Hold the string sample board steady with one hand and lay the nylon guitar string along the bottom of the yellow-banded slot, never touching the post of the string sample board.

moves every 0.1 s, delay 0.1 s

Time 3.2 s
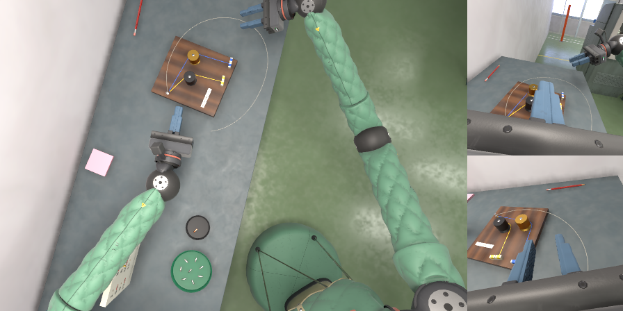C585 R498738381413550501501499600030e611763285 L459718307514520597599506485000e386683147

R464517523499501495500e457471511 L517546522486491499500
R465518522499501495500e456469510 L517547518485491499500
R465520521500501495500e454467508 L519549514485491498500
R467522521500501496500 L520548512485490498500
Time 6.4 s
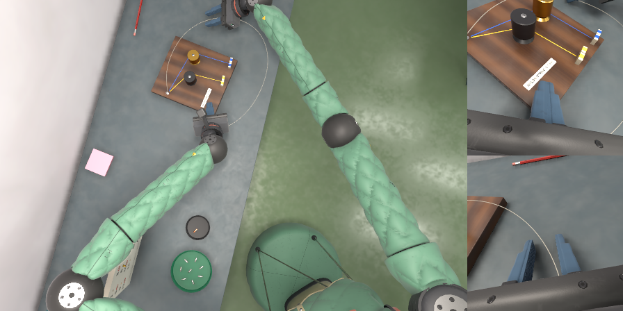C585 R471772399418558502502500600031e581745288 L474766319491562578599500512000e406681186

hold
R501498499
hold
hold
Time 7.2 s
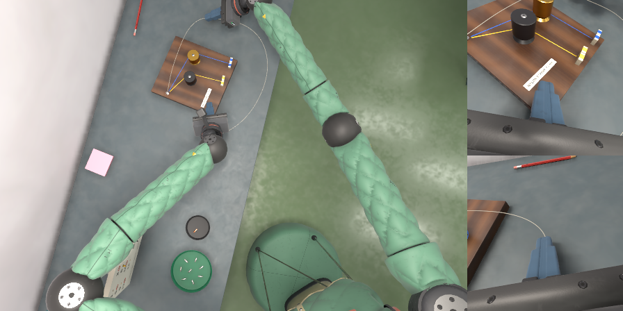C585 R472766398419558501501500600000e582743289 L474766319491562578599500512000e406681186

R512458492500498498500e499487505
R516457487500497499500e506493505
R523460483500497499500
R529466479500497498500
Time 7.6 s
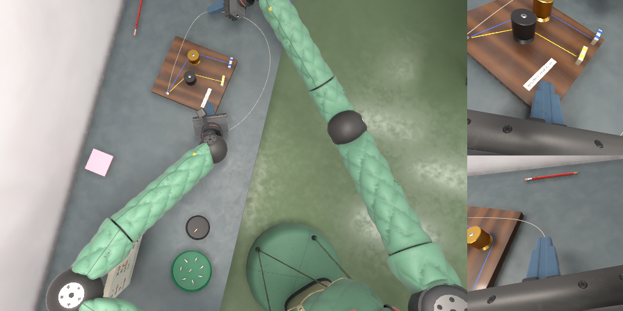C585 R477750395420560499497499600000e589744291 L474766319491562578599500512000e406681186

R533476475500497498500 L501503499
R537483472500497498500
R538498471499497498500e529522494
R537510472499496498500e527525490
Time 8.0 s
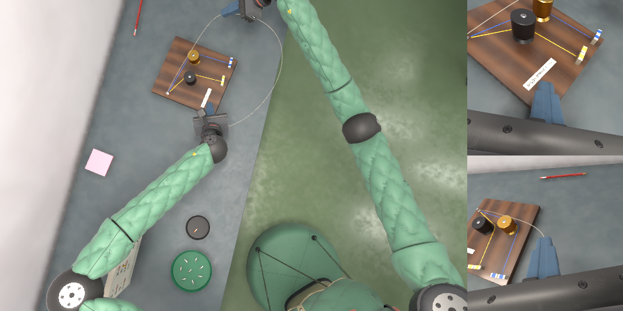C585 R491741384422563496494499600000e605753289 L474766319491562578599500512000e406681186

R531525478500496499500
R525535485500496499500
R516540492499497498500 L499503499
R510538497499497498500
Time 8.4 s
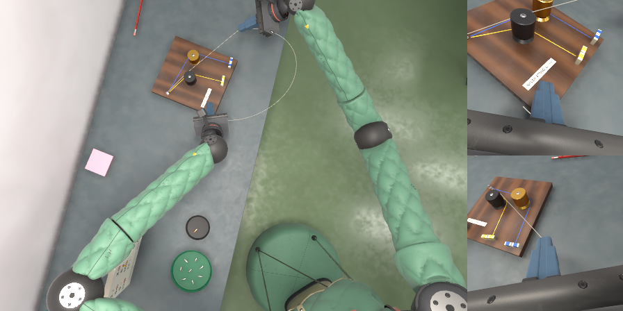C585 R503752376424564492489499599000e615763285 L474766319491562578599500512000e406681186

R505533498e496508495
R504525498501499499500e495508495
R506515495
R509505492
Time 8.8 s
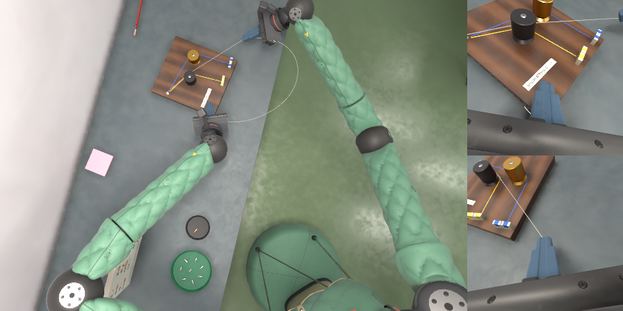C585 R505765376425566490487500599000e617767282 L474766319491562578599500512000e406681186

R510499490500501500500
R509496489500503500500
R508491491500504500500
R506487492500504500500
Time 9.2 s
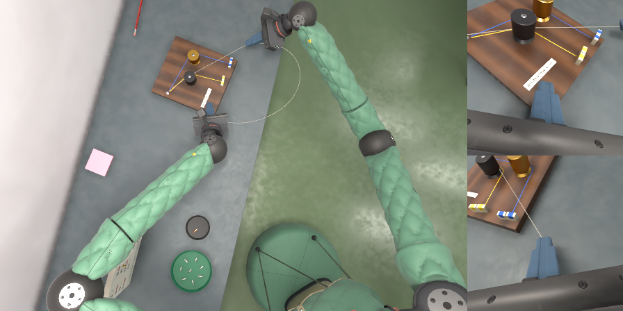C585 R508765371425565492489500599000e622771280 L474766319491562578599500512000e406681186

R505485492500504500500
R506485490500504500500
R509488483500506500500e508509493
R511492475500507500500e513516487
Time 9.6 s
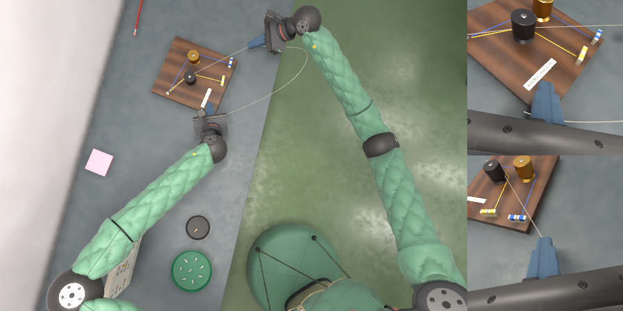C585 R509760367424565496494500600000e626773278 L474766319491562578599500512000e406681186

R512496468500508501500e519521483
R512498463501509501500e521522481
R509499462500509500500e519521480
R507499463500509500500e515519481
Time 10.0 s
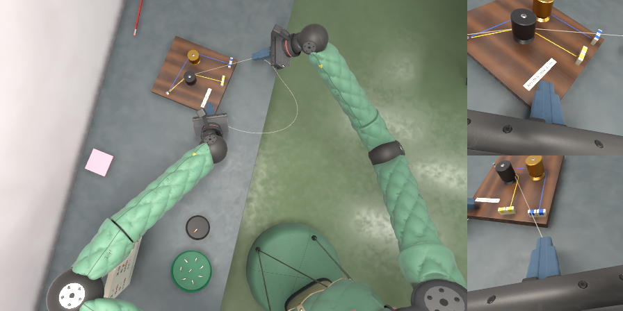C585 R513759353423564505506499600000e635782270 L474766319491562578599500512000e406681186

R504499467500508501500e510516483
R502499472500507501500e506513486
R501499477500506500500e503510489
R501499482500504500500
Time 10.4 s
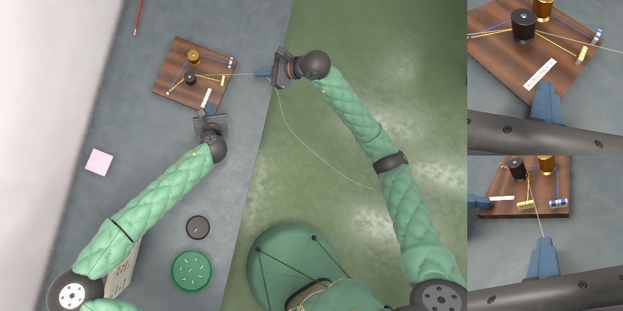C585 R514759341423563514517500598000e640788263 L474766319491562578599500512000e406681186

R502499490
R502498496
hold
hold
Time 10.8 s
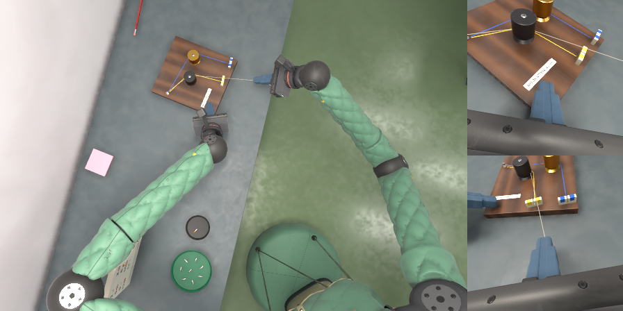C585 R513760337423562515520500598000e640790261 L474766319491562578599500512000e406681186

hold
hold
hold
hold
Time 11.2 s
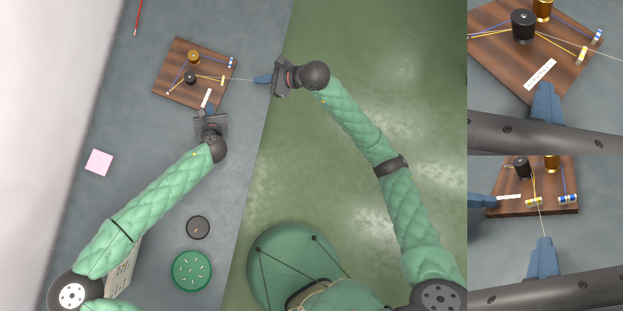C585 R513760337423562515519500598000e640790261 L474766319491562578599500512000e406681186

hold
hold
hold
hold
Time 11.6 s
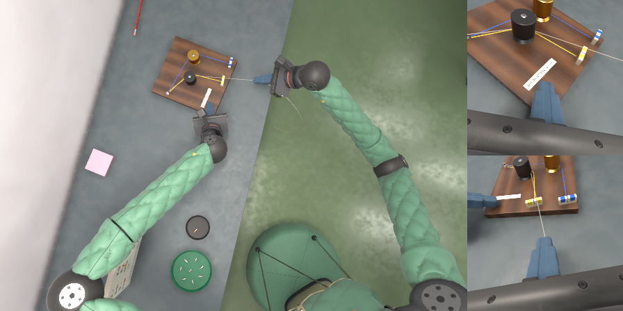C585 R513760337423562515519500598000e640790261 L474766319491562578599500512000e406681186

hold
hold
hold
hold
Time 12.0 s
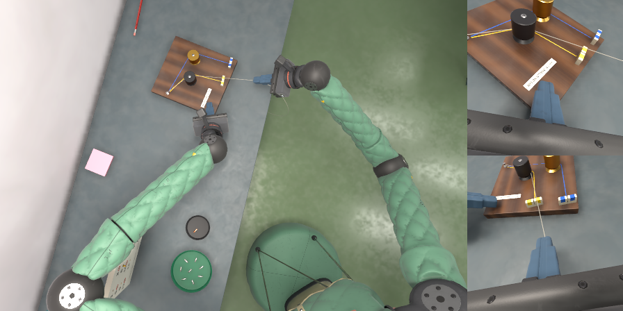C585 R513760337423562515519500598000e640790261 L474766319491562578599500512000e406681186

hold
hold
hold
hold
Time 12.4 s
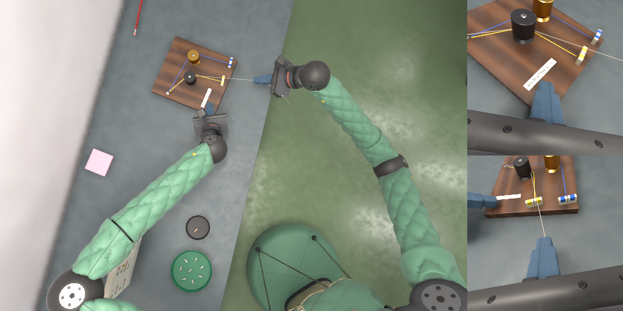C585 R513760337423562515519500598000e640790261 L474766319491562578599500512000e406681186

hold
hold
hold
hold
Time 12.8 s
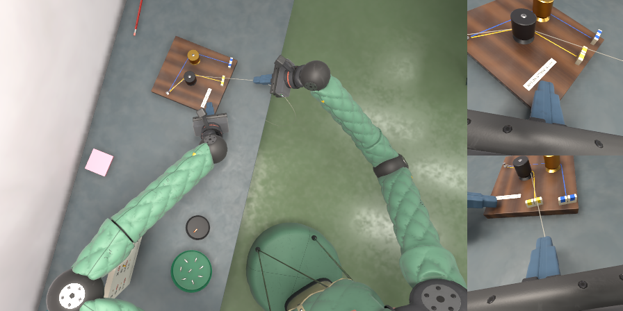C585 R513760337423562515519500598000e640790261 L474766319491562578599500512000e406681186

hold
hold
hold
hold
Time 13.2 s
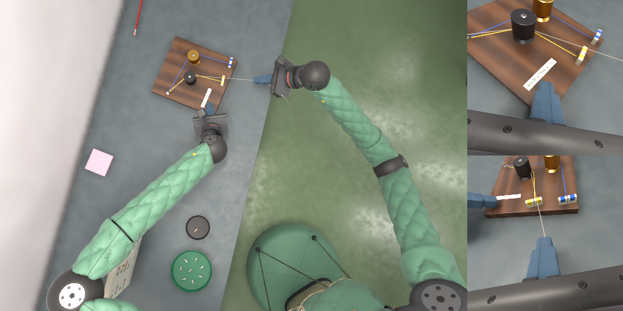C585 R513760337423562515519500598000e640790261 L474766319491562578599500512000e406681186

hold
hold
hold
hold
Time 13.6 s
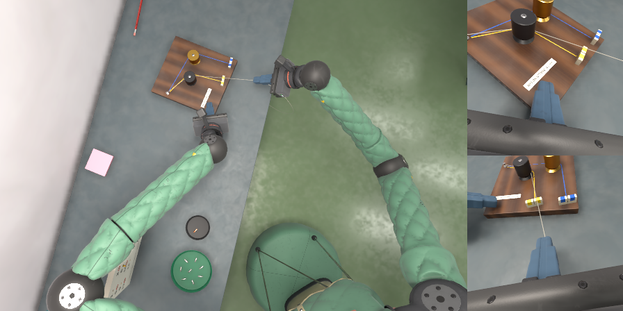C585 R513760337423562515519500598000e640790261 L474766319491562578599500512000e406681186

hold
hold
hold
hold
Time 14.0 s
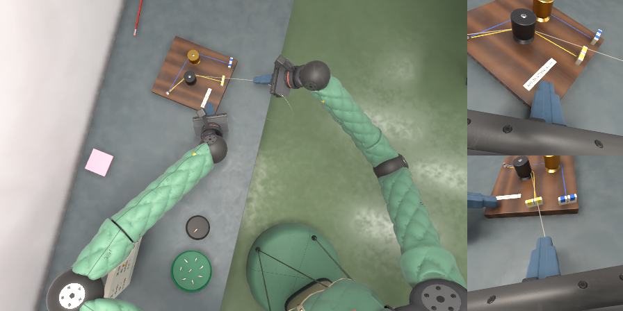C585 R513760337423562515519500598000e640790261 L474766319491562578599500512000e406681186

hold
hold
hold
hold
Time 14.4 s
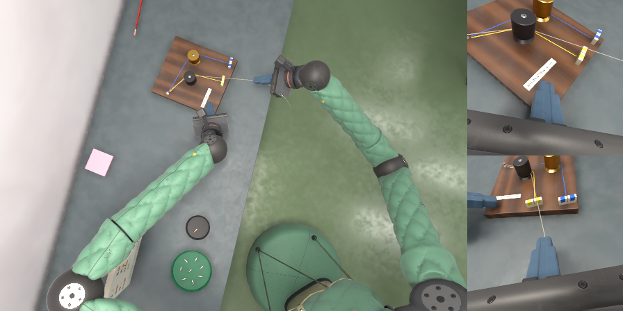C585 R513760337423562515519500598000e640790261 L474766319491562578599500512000e406681186

hold
R502504496
R502509492
R502509490
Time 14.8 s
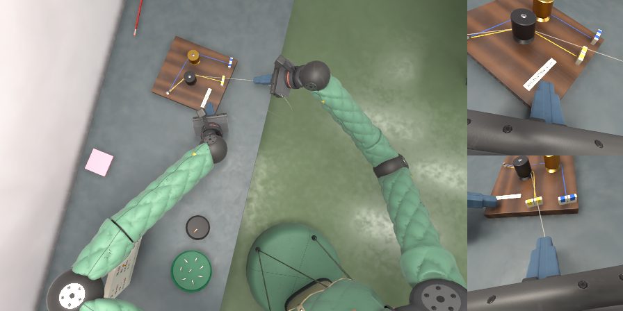C585 R513761336423563515519500598000e641791260 L474766319491562578599500512000e406681186

R501505490
R500503489
R500502489
R501504493
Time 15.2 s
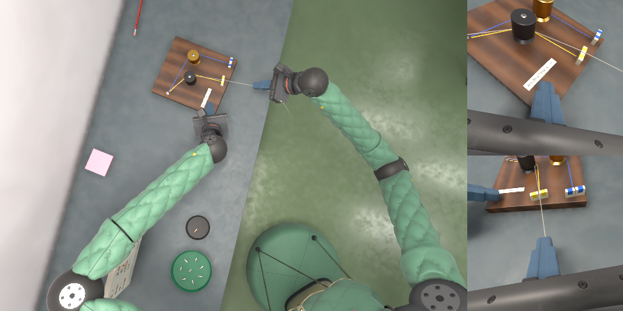C585 R513764332423562515519500598000e642792258 L474766319491562578599500512000e406681186

R502506498
R503508502
R504509505
R503507505
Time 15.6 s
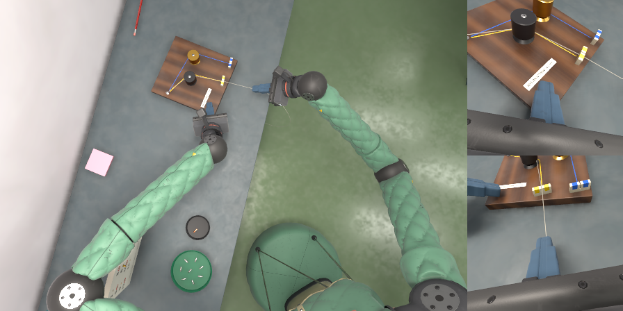C585 R513767332423562515519500598000e643793257 L474766319491562578599500512000e406681186

R503505503
hold
hold
hold
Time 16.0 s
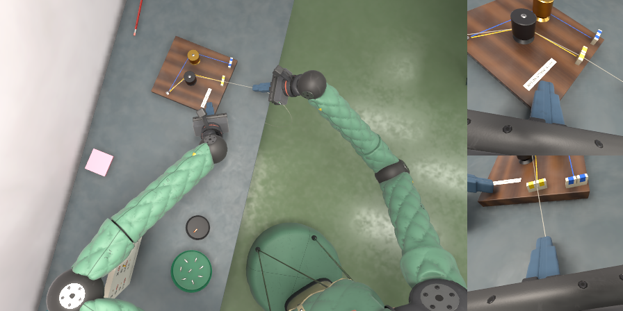C585 R513769333423562515519500598000e643794256 L474766319491562578599500512000e406681186

hold
hold
hold
hold
